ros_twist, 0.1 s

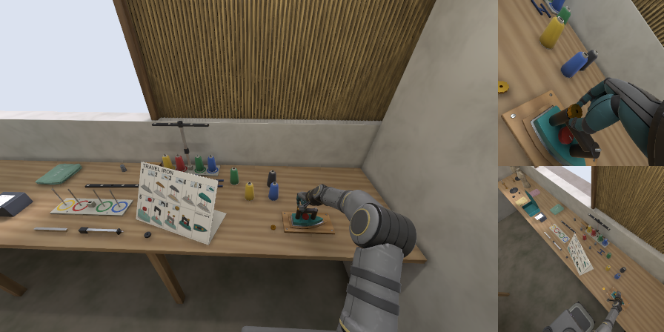R 629 -53 899, 2 0 -100, 97 26 2, 11, tips 10 23 104, 14 56 106, 5 38 58. Base. Camera 28 162 1575, 80 3 -59, 4 -100 0

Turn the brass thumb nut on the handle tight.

twist: {linear: {x: 0.000, y: 0.000, z: 0.000}, angular: {x: 0.00, y: 0.00, z: 0.00}}
gripper: {position: 0.016}
thumb: {thumb_x: 0.000, thumb_y: -0.025, thumb_z: -0.002}
index: {index_x: -0.006, index_y: 0.026, index_z: 0.001}
middle: {middle_x: 0.000, middle_y: 0.000, middle_z: 0.000}
cmd_vel: {linear: {x: 0.000, y: 0.000}, angular: {z: 0.00}}
